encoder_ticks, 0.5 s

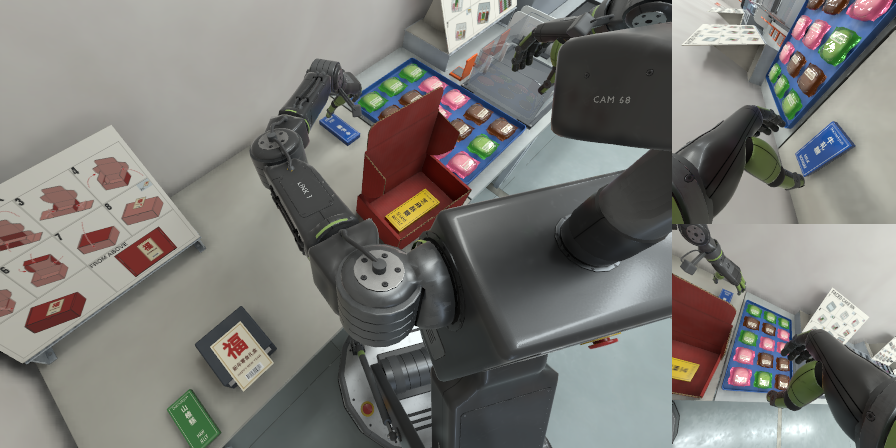R joints 83 62 -50 127 78 -96 49, 417 -230 1133, 0 0 -100, 98 17 0, 60, tips 15 9 124, 21 84 125, 4 85 125, -12 85 122, -28 87 109. L joints 75 18 -83 51 81 -41 -36, 693 89 884, 31 16 -94, -49 87 -1, 83, tips 15 2 124, 21 -96 125, 4 -96 125, -13 -97 122, -28 -97 106. Torso joints 434. Base. Camera -68 300 1597, 47 -12 -87, -24 -97 0
2988,2750,1481,3490,2931,952,2603,60,15,9,124,21,84,125,4,85,125,-12,85,122,-28,87,109,2902,2251,1102,2626,2969,1585,1635,83,15,2,124,21,-96,125,4,-96,125,-13,-97,122,-28,-97,106,434,0,0,2048

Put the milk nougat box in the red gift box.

2987,2750,1481,3490,2931,952,2603,61,15,9,124,21,84,125,4,84,126,-12,85,122,-27,87,109,2840,2208,1123,2534,2984,1634,1552,83,15,2,124,21,-96,125,4,-96,125,-13,-96,121,-28,-97,106,434,0,0,2048
